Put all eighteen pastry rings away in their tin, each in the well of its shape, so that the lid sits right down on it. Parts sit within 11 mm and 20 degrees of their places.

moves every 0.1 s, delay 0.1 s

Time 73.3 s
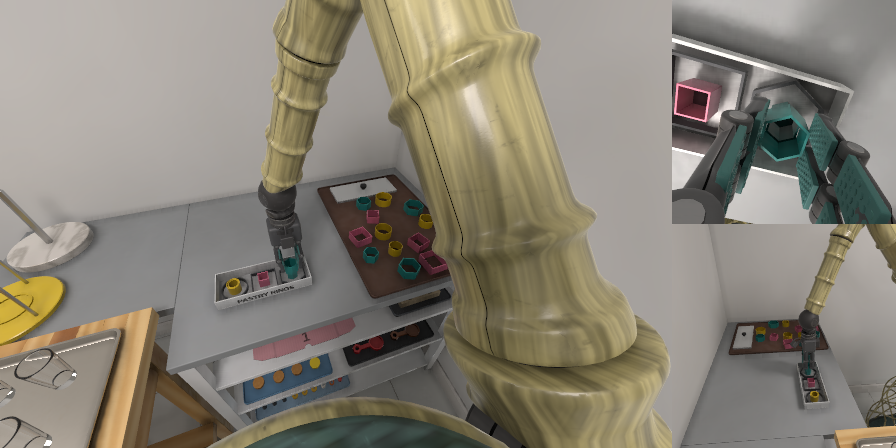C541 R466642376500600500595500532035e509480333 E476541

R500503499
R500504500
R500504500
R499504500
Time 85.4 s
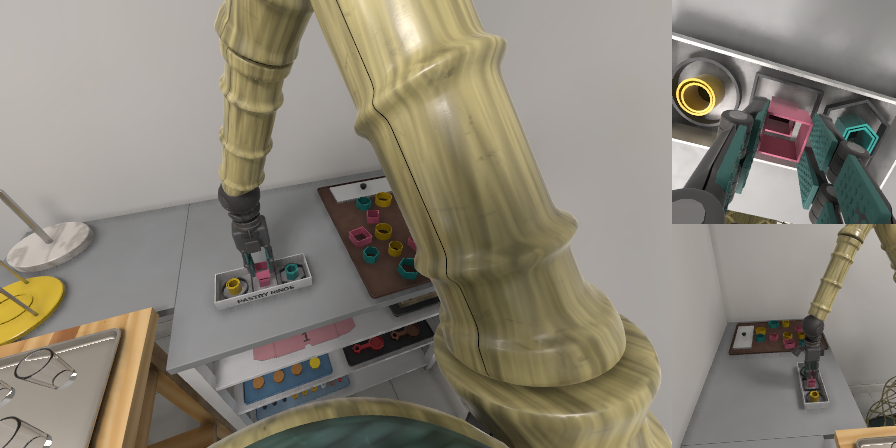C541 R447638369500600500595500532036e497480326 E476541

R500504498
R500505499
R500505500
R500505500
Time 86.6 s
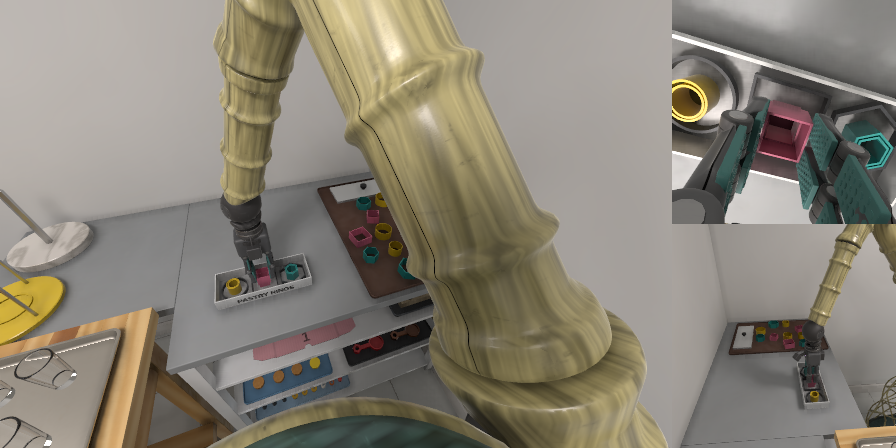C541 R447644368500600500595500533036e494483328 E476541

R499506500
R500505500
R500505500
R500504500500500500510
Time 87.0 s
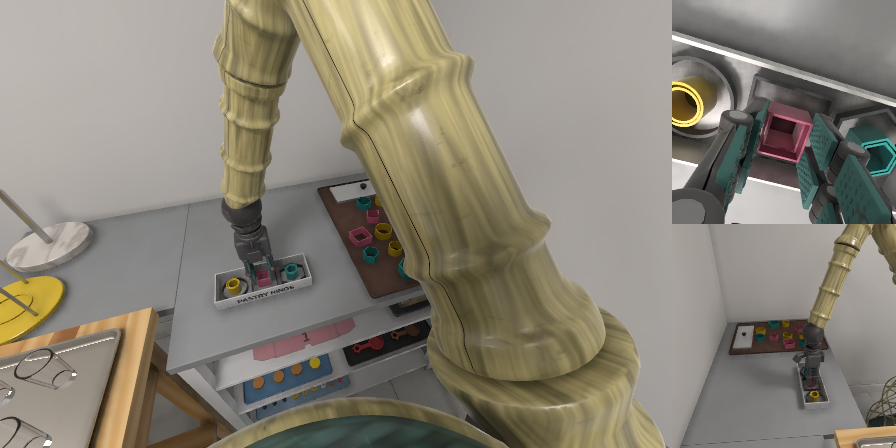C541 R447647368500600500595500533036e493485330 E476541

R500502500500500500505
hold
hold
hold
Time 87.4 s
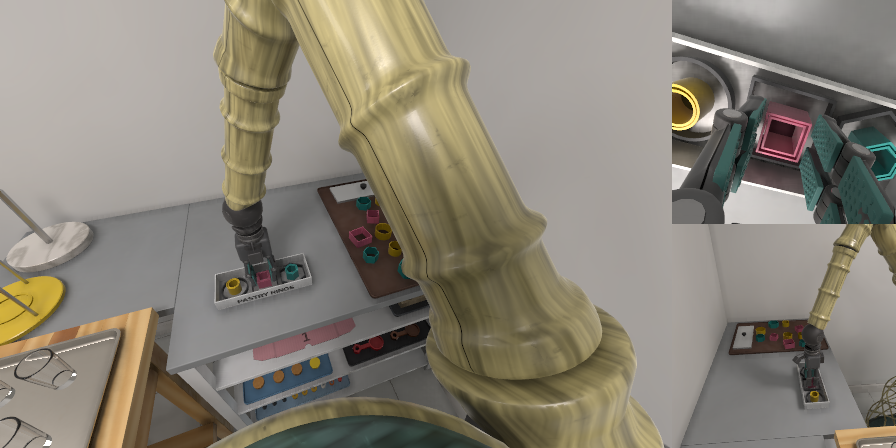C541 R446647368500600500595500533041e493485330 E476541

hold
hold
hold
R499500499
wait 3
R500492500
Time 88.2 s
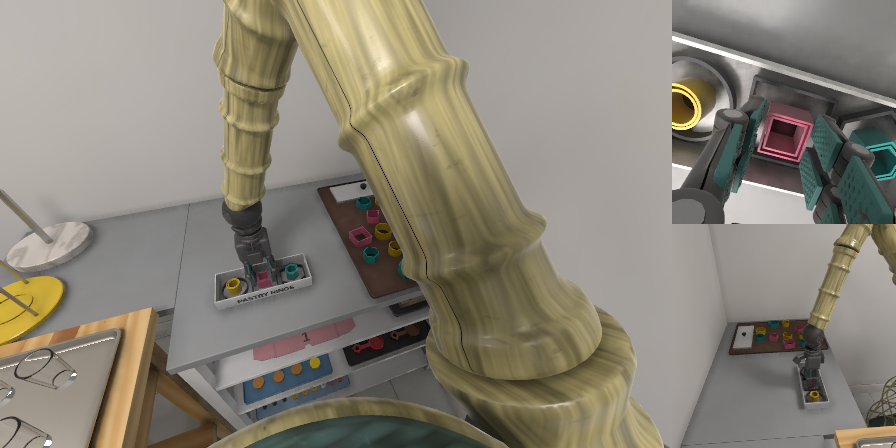C541 R446648368500600500595500533041e493485330 E476541

R502485500
R515483504500501500500
R529486508500502500515
R541489513500502500500
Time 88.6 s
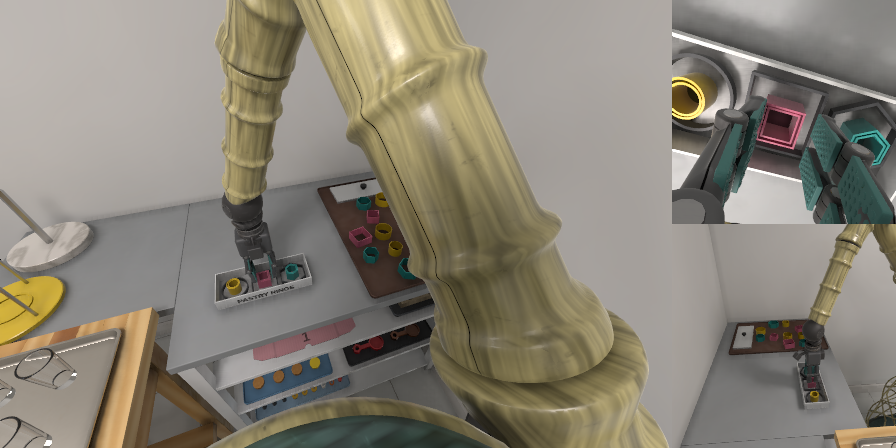C541 R451642370500600500595500532041e500480329 E476541

R549493515500502500500
R551495515500503500500
R551495515500503500500
R552496515500503499500
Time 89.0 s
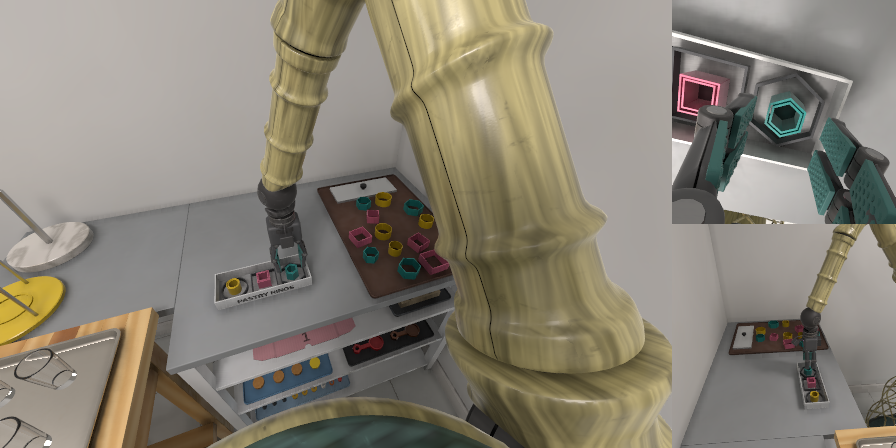C541 R472638376499600500596500528056e515476332 E476541

R551498516500503499500e537496509
R551498516e539498509
R552498516500502500500e536498507
R551499515500503500500e533499506
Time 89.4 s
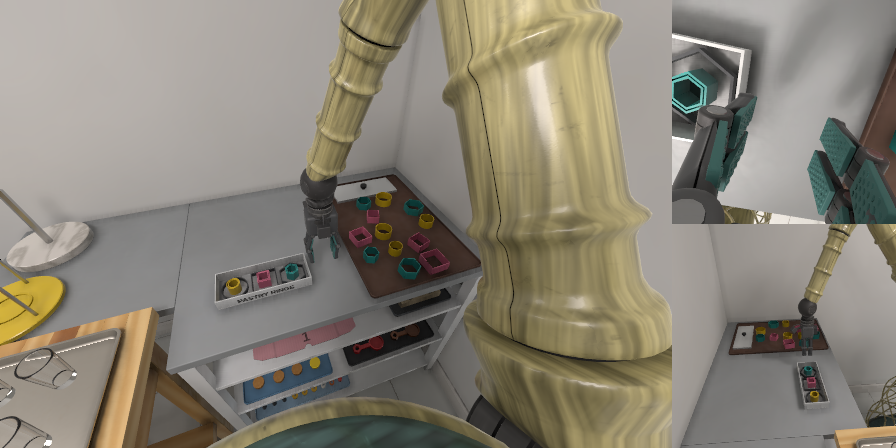C541 R495637384500600500597500524056e533475336 E476541

R550500515500503499500e534500506
R550500516500503499500
R551500516500503499500
R552500516500503499500
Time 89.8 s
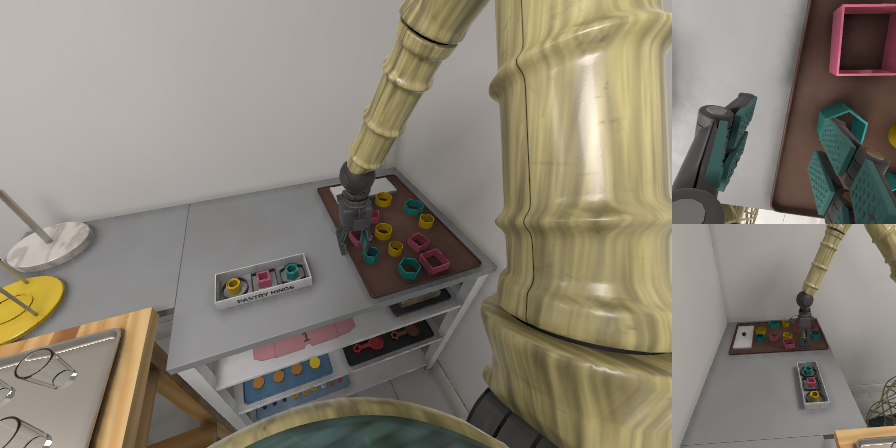C541 R518637391499600500598501520056e549476338 E476541

R550501515500503499500
R549502515
R545503515501502500500
R533504511501502500500
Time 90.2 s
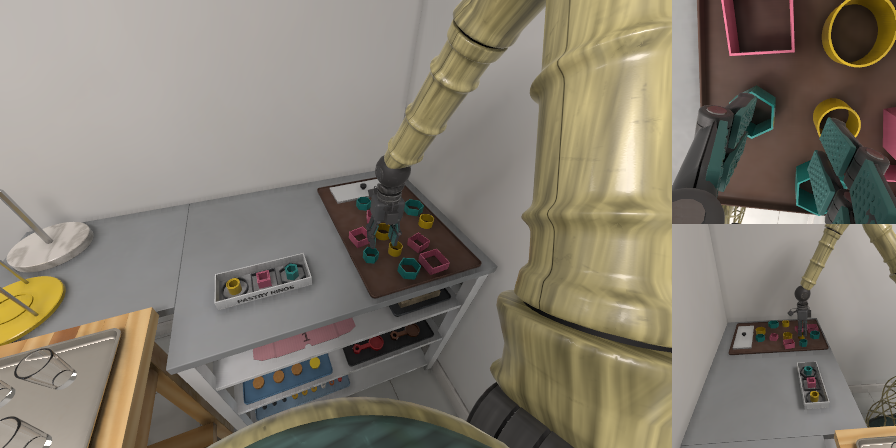C541 R540638398500600500599500516056e565478340 E476541

R519504506500501499500
R507502503
R501500500
hold
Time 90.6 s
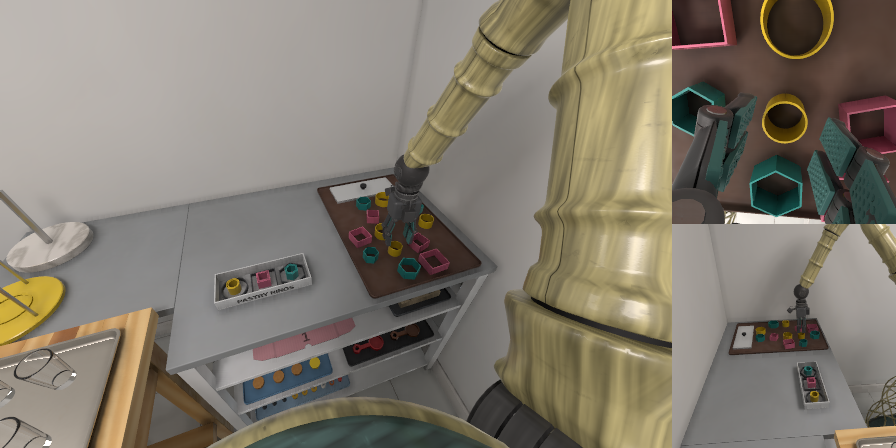C541 R548639401500600500599500515056e568479341 E476541

hold
R500504501
R500509501
R500514500
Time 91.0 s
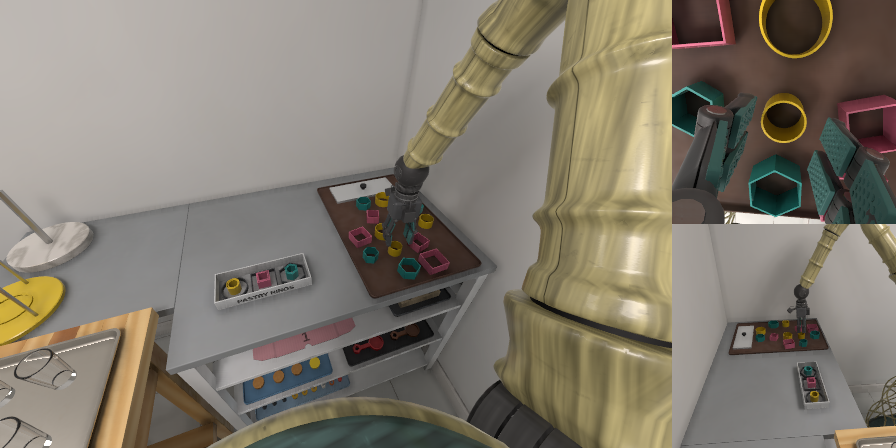C541 R548640401500600500599500515056e567480342 E476541

R500516500
R499513500
R499508500
hold
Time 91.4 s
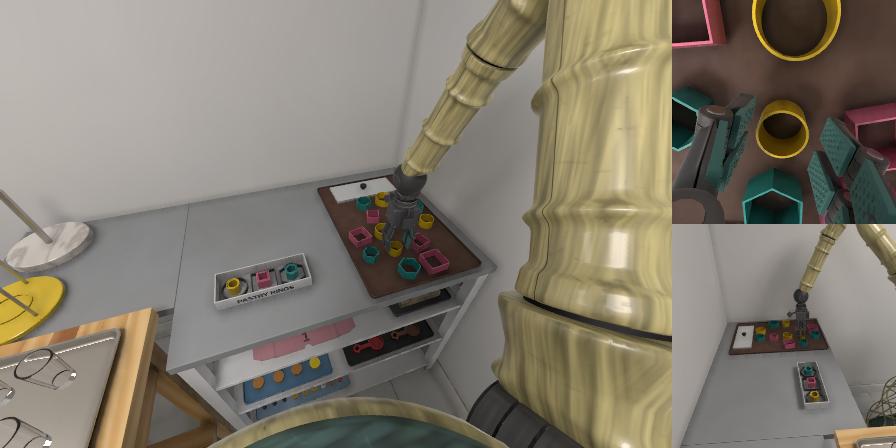C541 R548647401500600500599500515056e566484346 E476541

hold
R500499500500501500481
R500500500
hold
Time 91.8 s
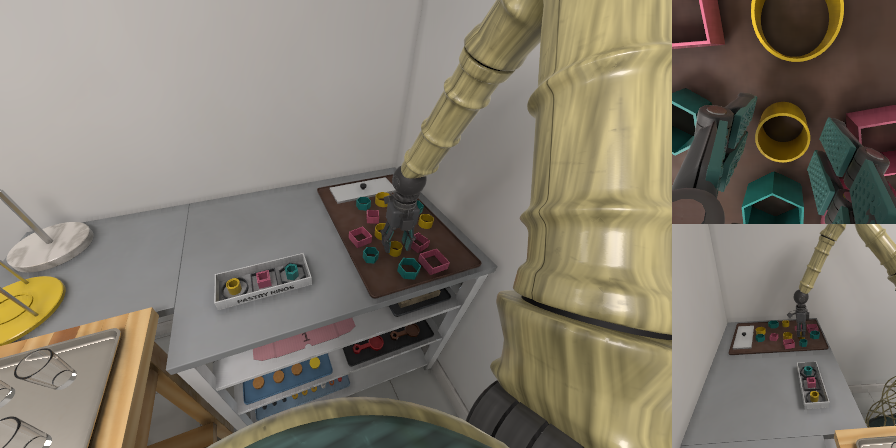C541 R548647401500600500599500514044e566484346 E476541

hold
hold
hold
R499493499
R499485499
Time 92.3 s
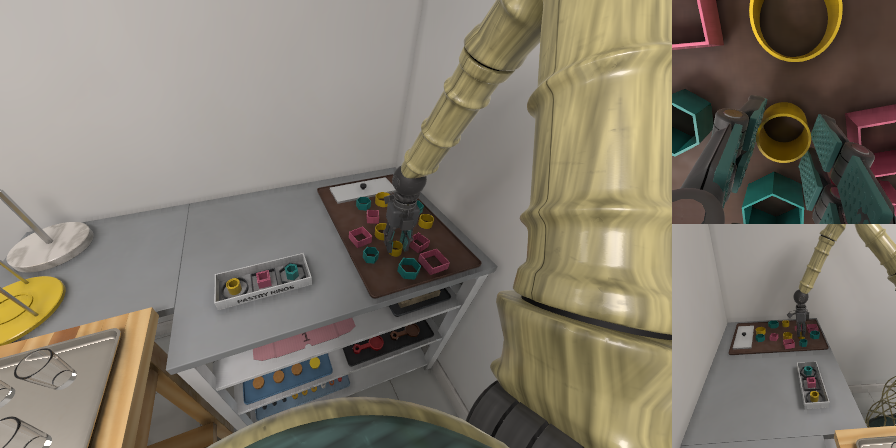C541 R548646401500600500599500514040e566483345 E476541

R497478499e506487485
R492475497500499500500
R478479493
R463486489500498500500
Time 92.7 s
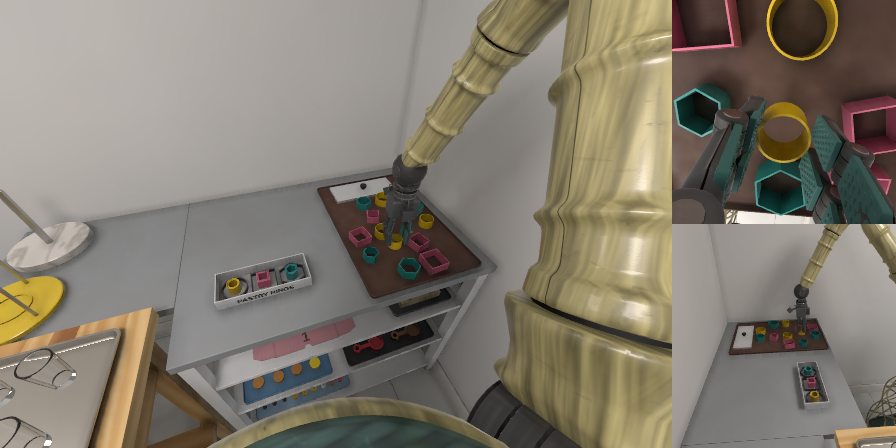C541 R543637399500600500599500515040e565477339 E476541

R454491486
R452494485500498500500
R452496484500498500500
R451496484500498500500
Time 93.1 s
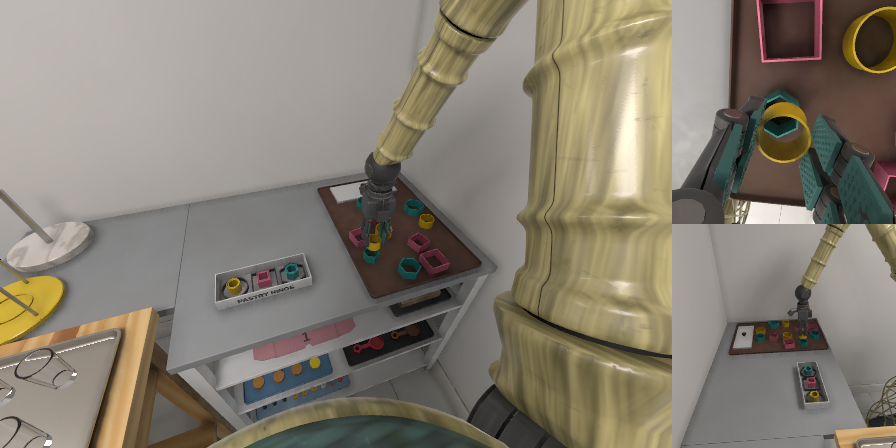C541 R523634393501600500598499518040e549473336 E476541

R450497485500498501500
R451498485500498501500e474499496
R451498485500497501500
R451498485
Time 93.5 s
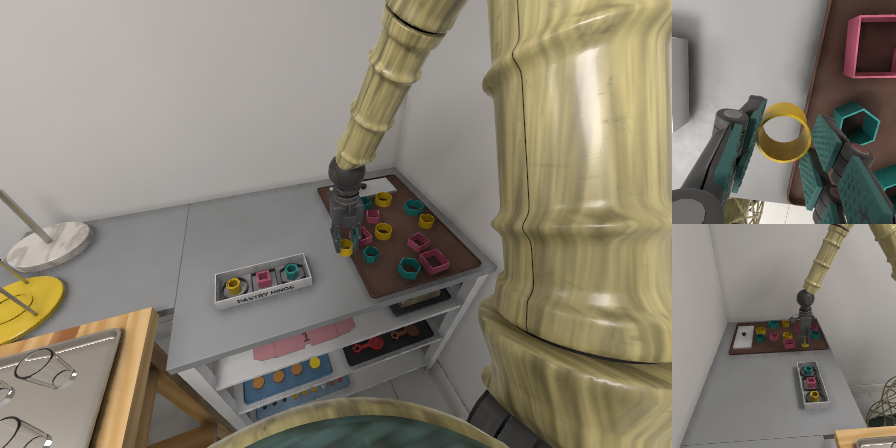C541 R504633386501600500598499521040e538473334 E476541

R451499485500498500500
R451500485500498500500
R450500485500498501500
R451500485500498501500
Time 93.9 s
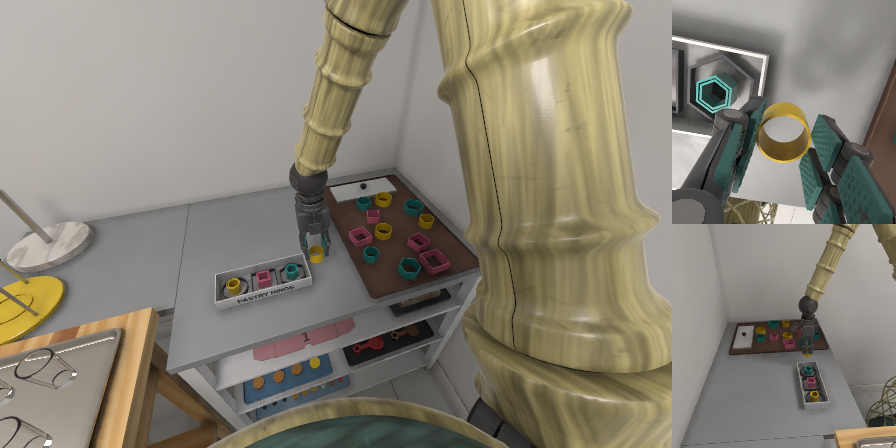C541 R482633379501600501597499524040e523473330 E476541

R451501485500498500500
R451501485500497500500
R450502485
R451502486500498501500e475508495
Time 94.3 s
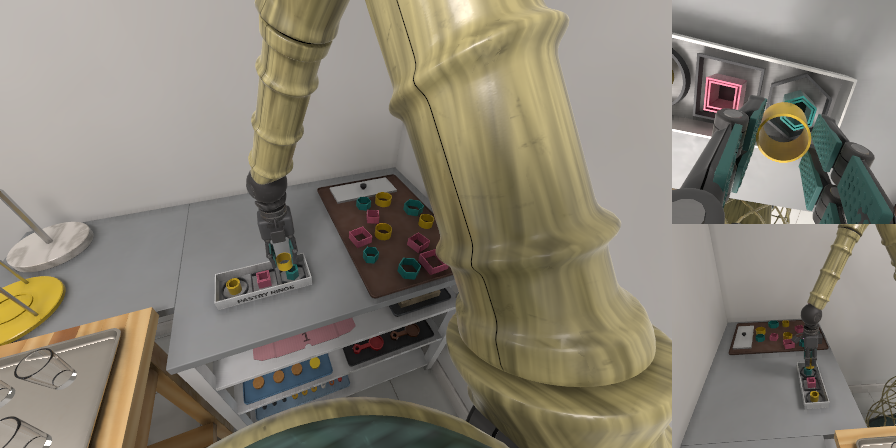C541 R457634372501600501596499528040e504476324 E476541

R452503485500498501500e475509495
R452503485500498501500e472510493
R454505486500498501500
R458507487500498500500
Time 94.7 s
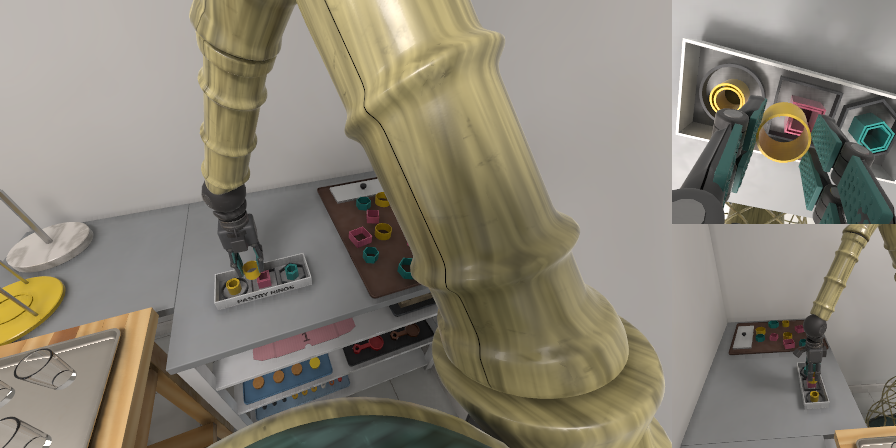C541 R436635365500600500595499531040e491480321 E476541

R470507491
R483506495500499501500
R494504498
R499501500
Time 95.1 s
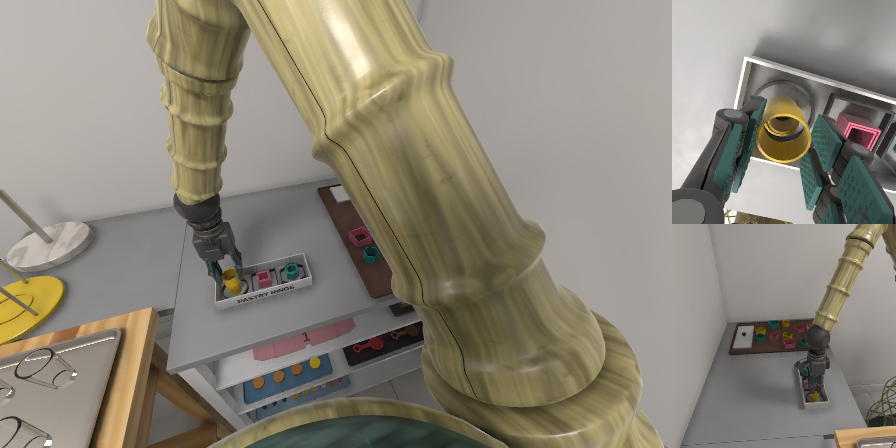C541 R427638362500600500595500532040e485483320 E476541

hold
hold
hold
R500501499
R500503499
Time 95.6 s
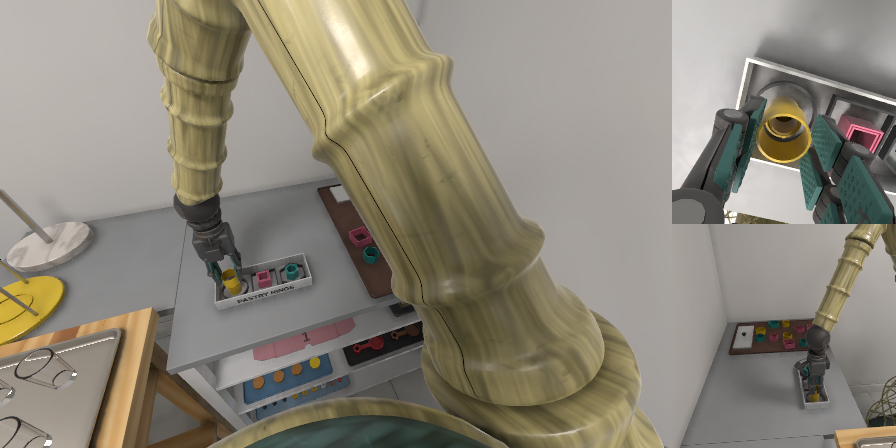C541 R426638362500600500595500532040e485483320 E476541

R499504499
R500504499
R500504500
R500505500
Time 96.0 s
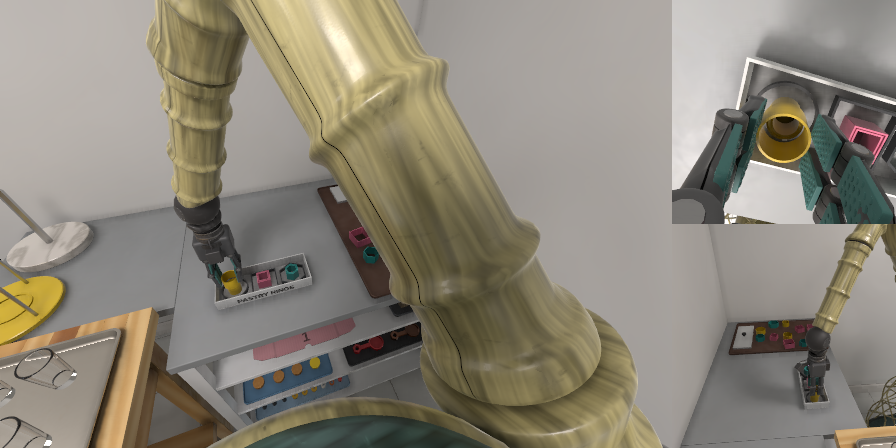C541 R426640361500600500595500532040e484485321 E476541

R500505500
R500505499
R500504499
R500504500
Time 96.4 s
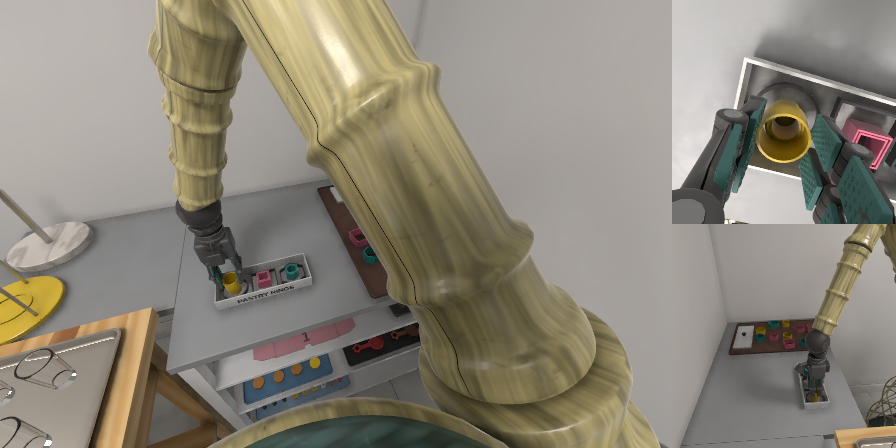C541 R426642361500600500595500532040e483486321 E476541

R500504500
R500504500
R500504500
R500505500
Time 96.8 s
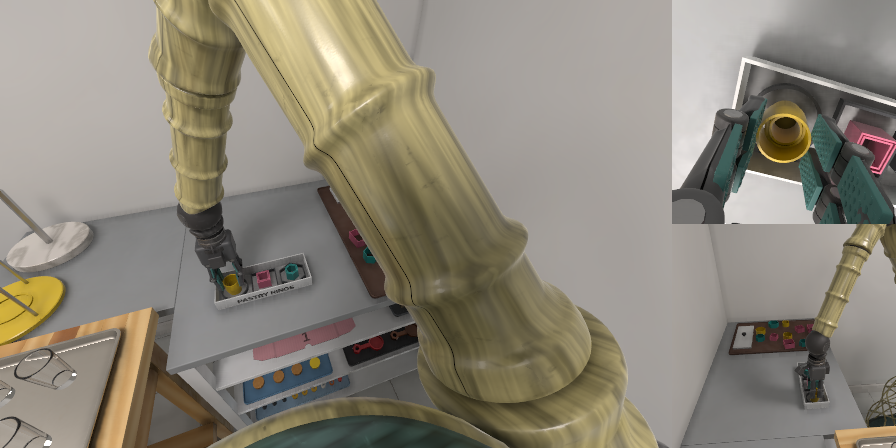C541 R426644361500600500595500532040e482487322 E476541

R500505499
R500505499
R501505500
R500505500500500500510
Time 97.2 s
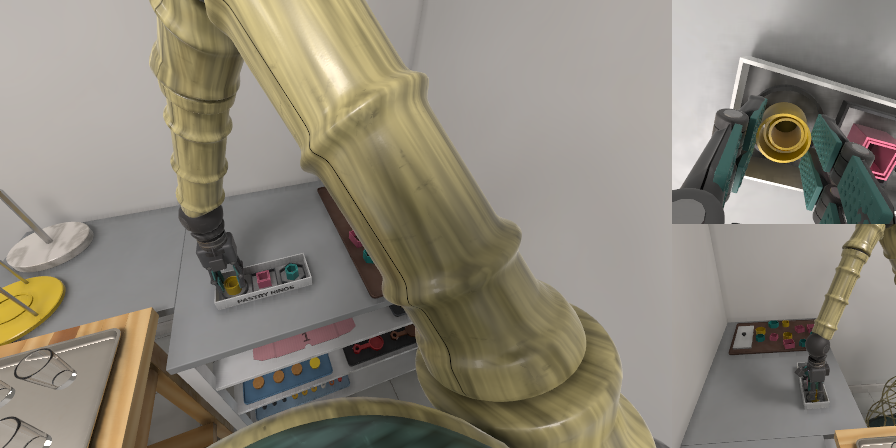C541 R426646361500600500595500532040e481488322 E476541

R500503500500500500507
hold
hold
hold
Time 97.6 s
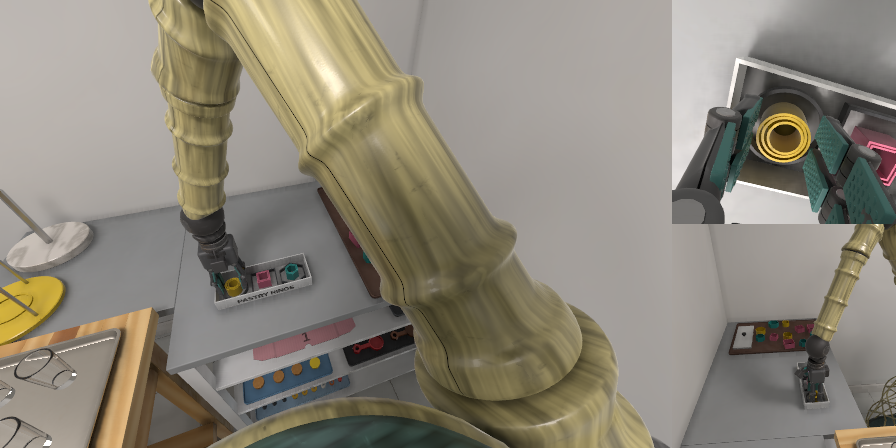C541 R426647361500600500595500532048e480489323 E476541

hold
R500493499
R502485500
R515483504
R529485509500499500508
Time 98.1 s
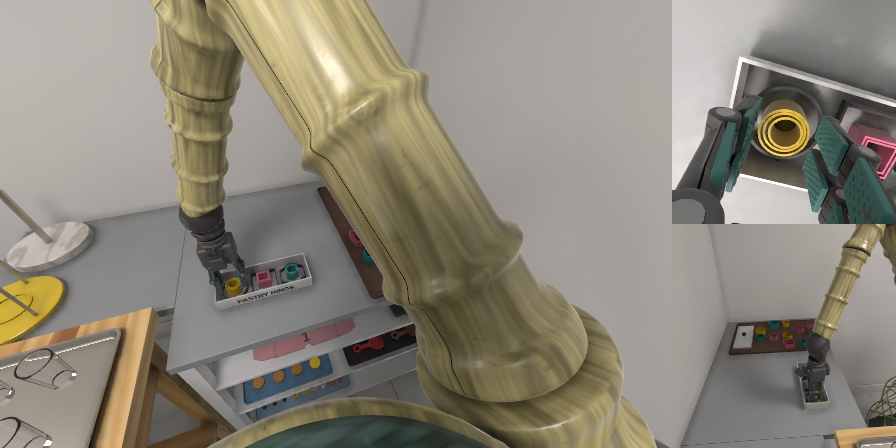C541 R428643361500600500595500532047e484485322 E476541

R541489513
R548492515
R551495515499499500500
R551496515
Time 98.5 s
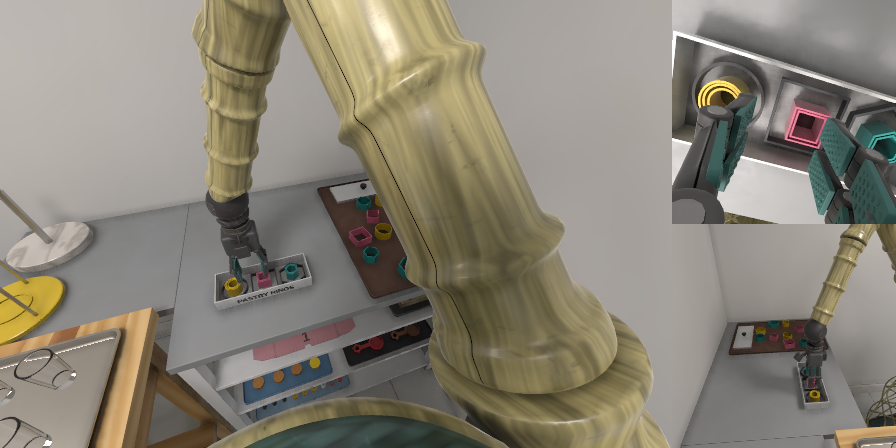C541 R443639367500600500594500533055e494480325 E476541

R551497516
R551497516500499499500
R552498515e537494511
R551498515500499500500
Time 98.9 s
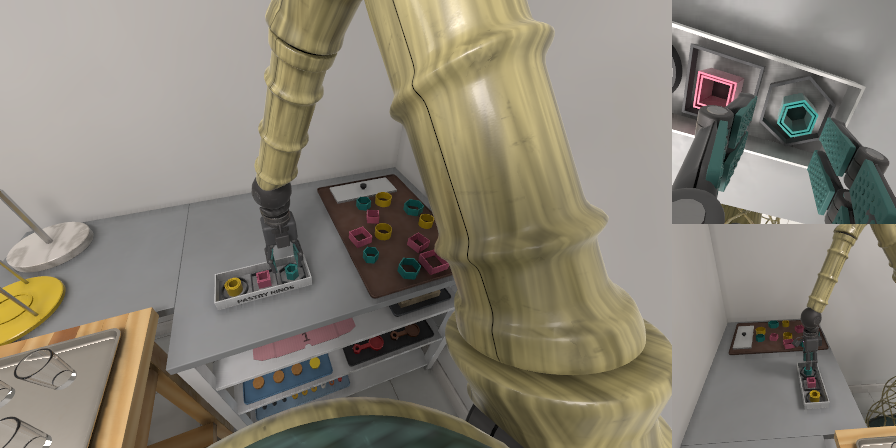C541 R469637375500600500594500535055e516476332 E476541

R551499516500499500500
R550499516
R550500515500499499500
R550500515
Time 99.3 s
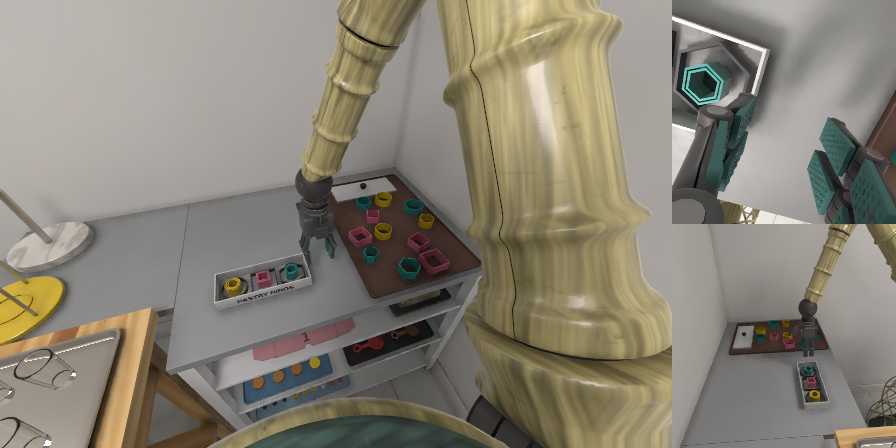C541 R492637382499600500593501536055e533475336 E476541

R551501516500499499500
R550501516
R548502515501499500500
R544503513e534504505
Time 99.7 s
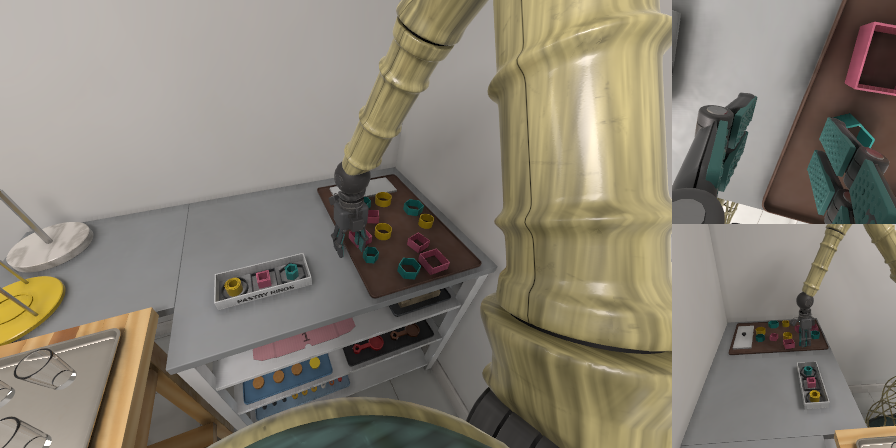C541 R515638390500600500593501537055e550476339 E476541

R532504509500499499500e523505505
R519504506
R508502503
hold
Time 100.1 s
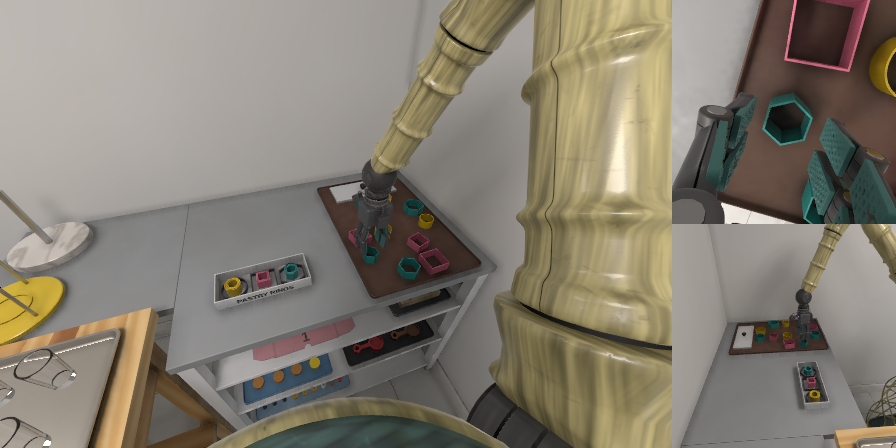C541 R527639393500600500592501538055e557478341 E476541

hold
hold
R499505500
R498510499
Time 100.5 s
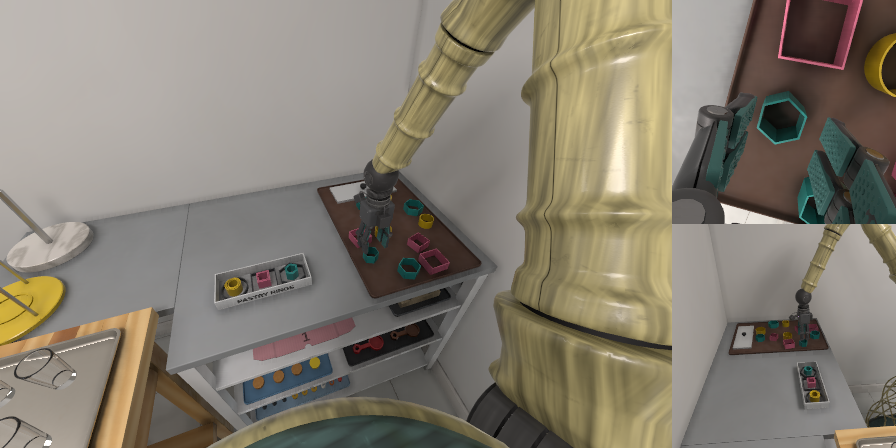C541 R528639394500600500592500538055e557478341 E476541

R498514499
R499515500
R500513500
R500508500
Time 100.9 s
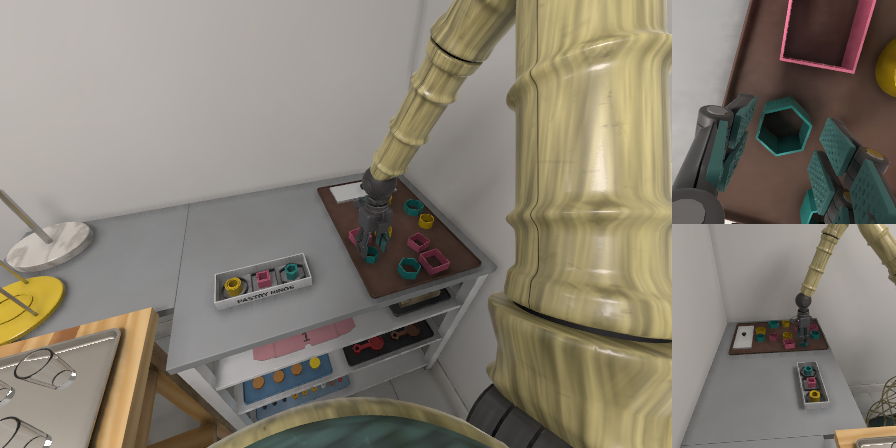C541 R527646393500600500592500538055e554482345 E476541

hold
hold
R500500499500500500483
hold
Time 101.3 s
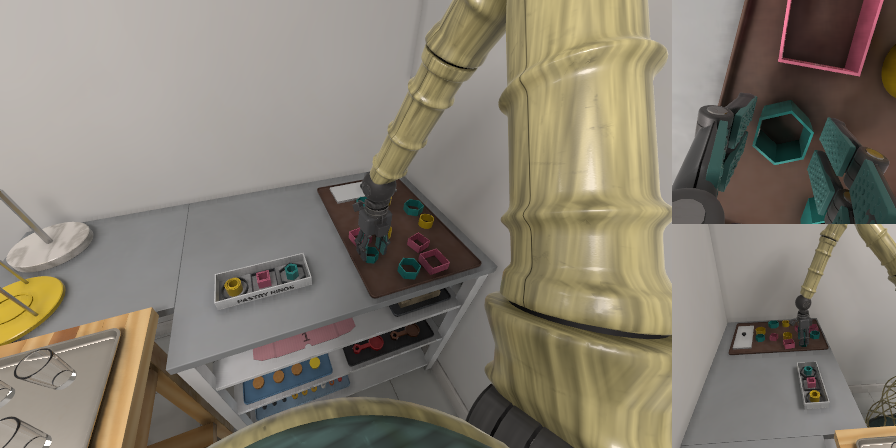C541 R527647394500600500592500538056e554482346 E476541

hold
hold
hold
hold
R500491500
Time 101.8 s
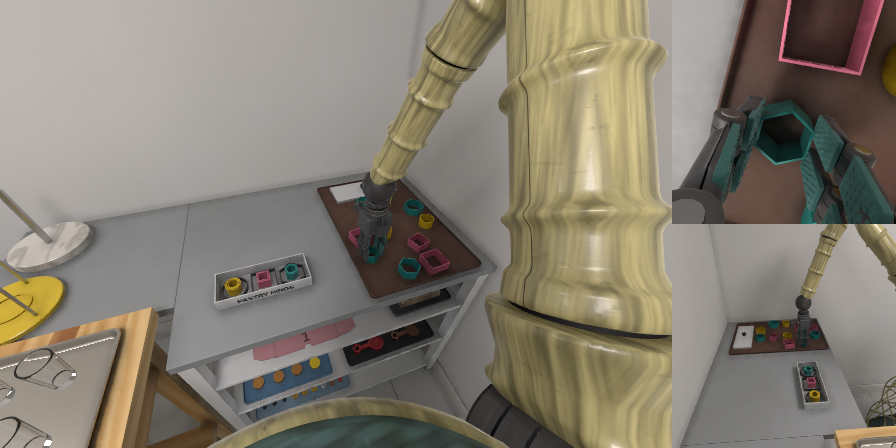C541 R527647393500600500592500538042e554482346 E476541

R499483500
R495475498
R488472496
R473477492
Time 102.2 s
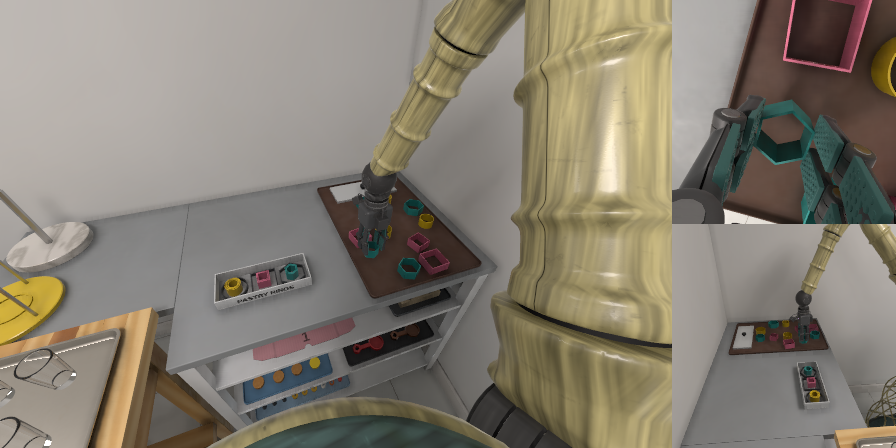C541 R526639393500600500592500538042e555478342 E476541

R458485487500501500500
R450491486500502500500
R447495484500502500500e465496493
R448498484500502500500
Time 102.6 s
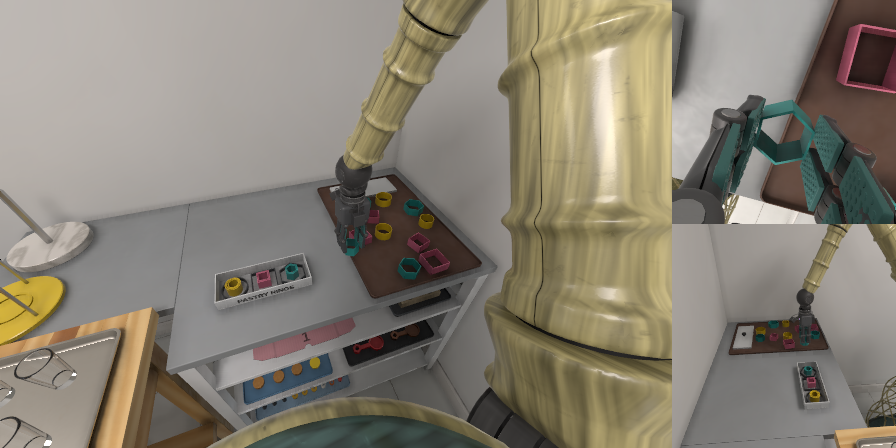C541 R504633386501600500593499536042e540473335 E476541

R448500484
R447502484500501501500
R447503484500502501500
R450506486
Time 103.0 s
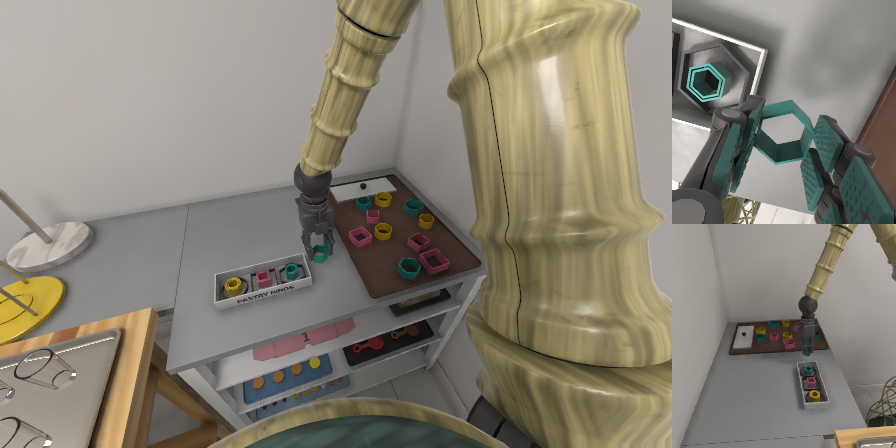C541 R484634380501600500594499535042e527473332 E476541

R454508487500502500500
R468510490
R482509494
R493506498
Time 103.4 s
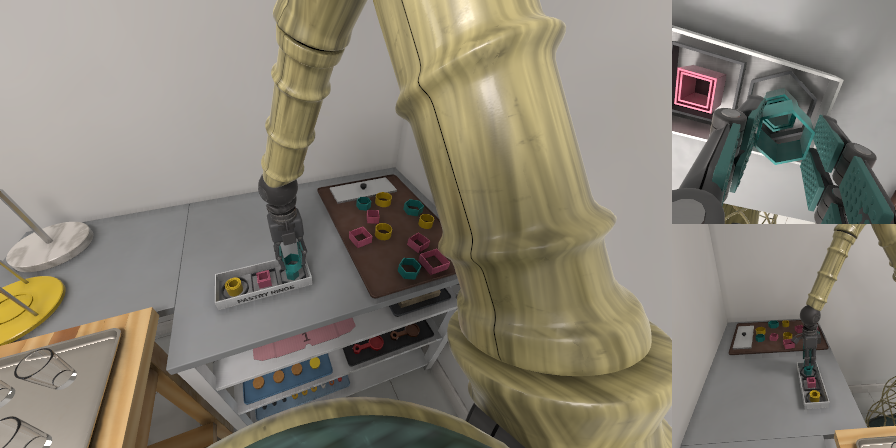C541 R467637375501600500595499532042e511476330 E476541

hold
hold
hold
hold
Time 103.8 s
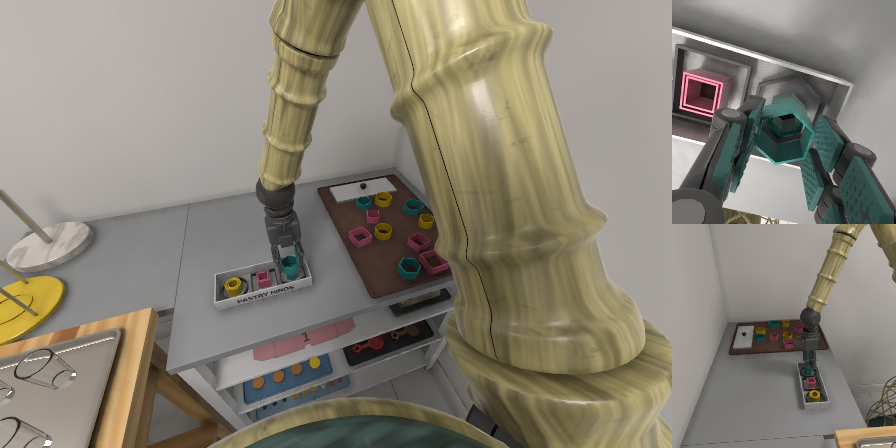C541 R466638374500600500595500532042e509477330 E476541

R500501502
R500502503
R500503502
R500503501
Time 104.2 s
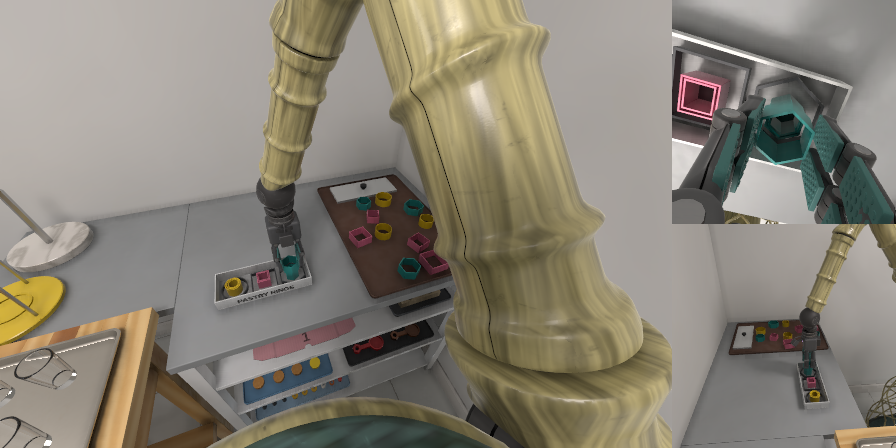C541 R466639375500600500595500532042e509478331 E476541

R500504500
R500505499
R500505499
R500504500
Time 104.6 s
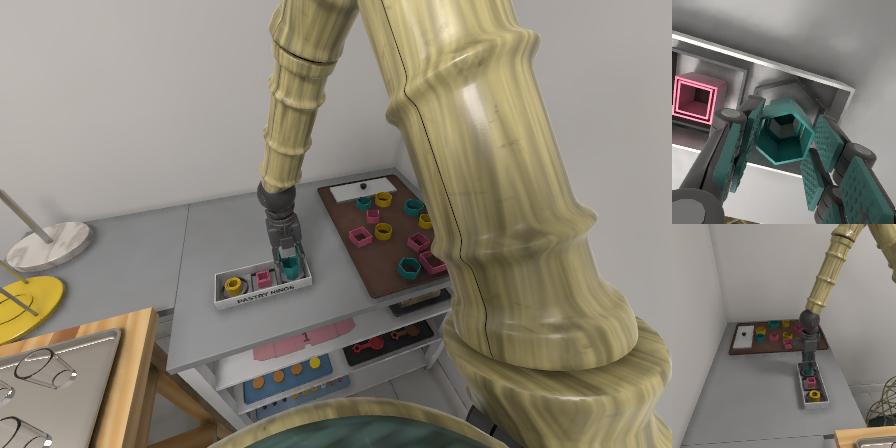C541 R466641375500600500595500532042e508479332 E476541

R500504500
R500504500
R500504500
R500504500
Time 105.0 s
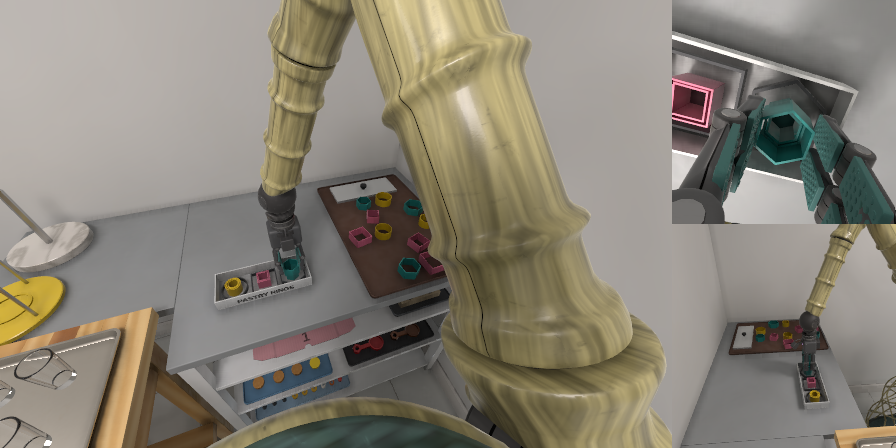C541 R466643375500600500595500532042e507480333 E476541

R500504500
R499504500
R499505500
R500505499
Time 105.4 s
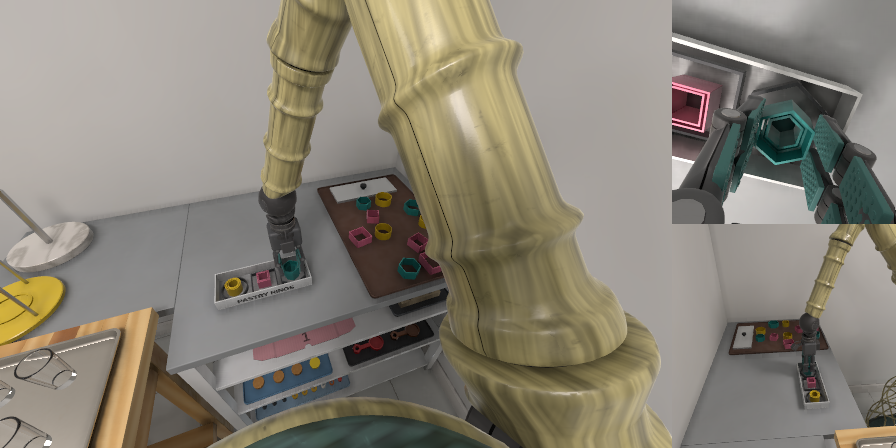C541 R466645375500600500595500532042e506482334 E476541

R501505499
R500505500500500500510
R500503500500500500505
hold
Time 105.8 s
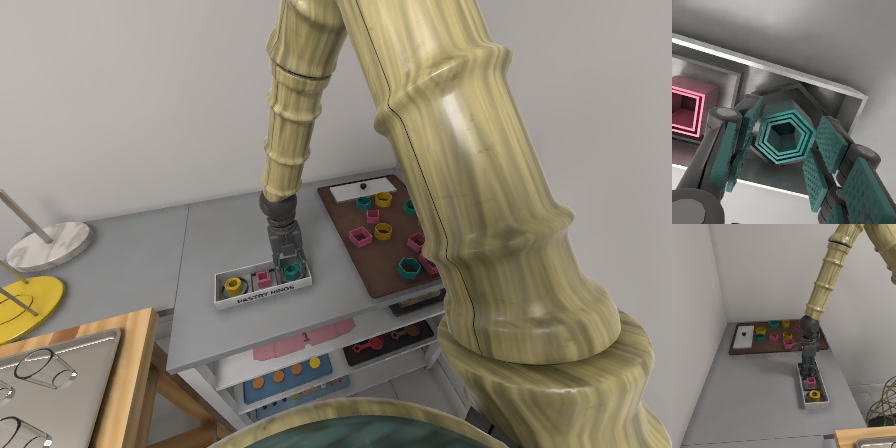C541 R466647375500600500595500532052e505483335 E476541

hold
hold
hold
R500493500
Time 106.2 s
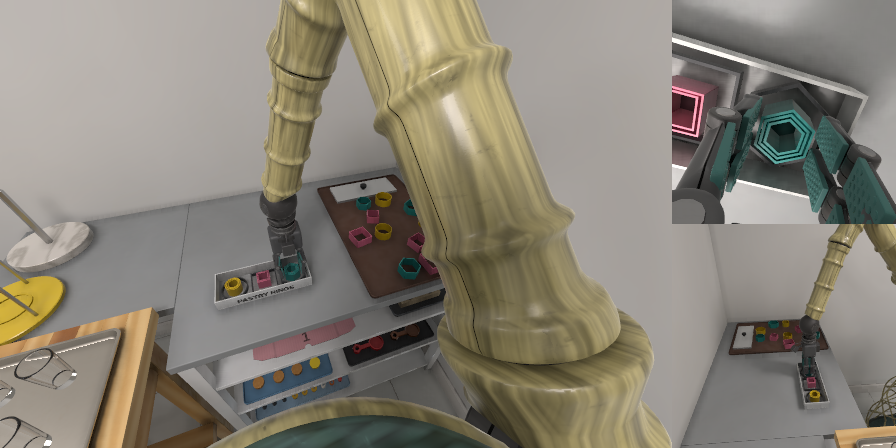C541 R466647375500600500595500532048e505483335 E476541

R501485502500501500500
R511483510500502500500
R522485520500503500508e527494506
R531489530500505500500
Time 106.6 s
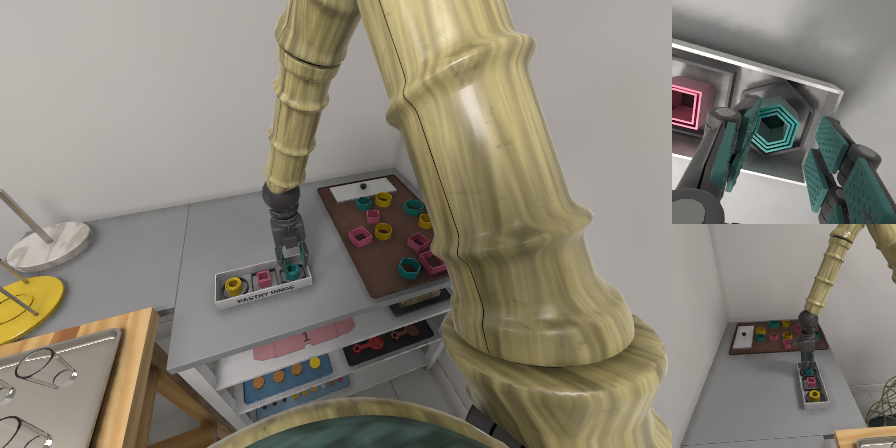C541 R469641379500600500595500530048e509480334 E476541

R537493536500506500500
R538495537500506500500
R538496536500506500500
R538497537500506500500
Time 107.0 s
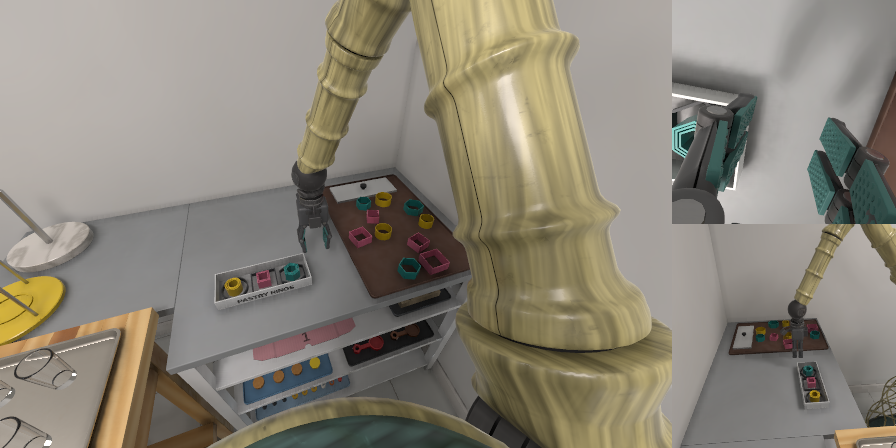C541 R487638397500600500598500521056e526481341 E476541

R538498537500506500500
R538498538500506499500
R539499538500506499500
R538500537501506500500
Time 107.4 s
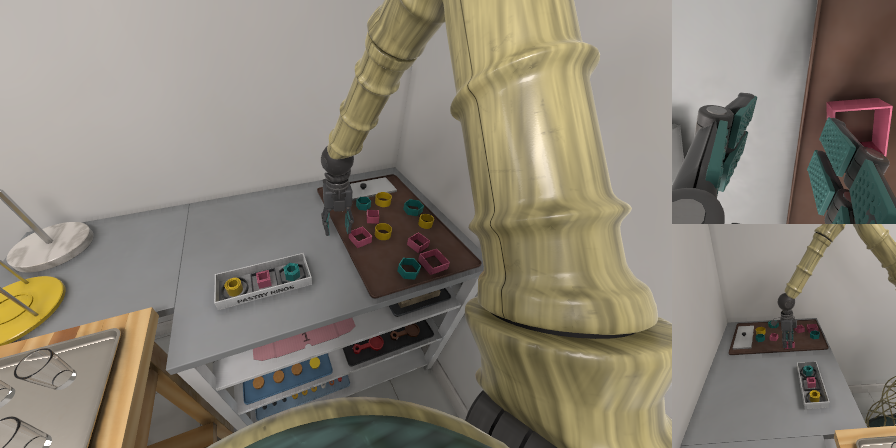C541 R505637414500600499599500512056e538485348 E476541

R538500537501506500500
R538500537500506499500e525514514
R538501537501506499500e524515515
R537503536501506500500e520516514
